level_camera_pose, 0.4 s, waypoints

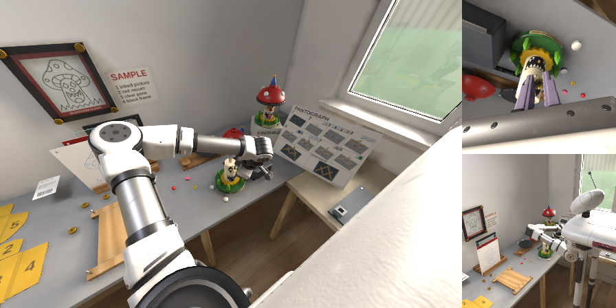R 37 512 437, -25 90 36, -40 24 -88, 15. Base. Head -31 43. Camera 1416, 0 68 74, 100 0 0
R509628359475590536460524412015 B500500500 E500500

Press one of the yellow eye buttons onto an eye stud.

R513626363453574548453525415000
